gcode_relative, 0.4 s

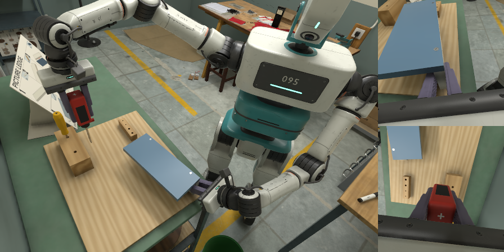R 432 -579 262, -1 1 -100, 85 -53 -1, 42. L 397 -208 44, -31 -75 -58, -93 38 0, 18. Base. Camera 814 -132 757, -69 -17 -70, -34 93 10

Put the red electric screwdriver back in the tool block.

T1 G91 G1 X29.0 Y-44.9 Z-15.6 A0.0 B0.0 C0.0 S31.7
T2 G91 G1 X0.0 Y0.0 Z0.0 A0.0 B0.0 C0.0 S0.1
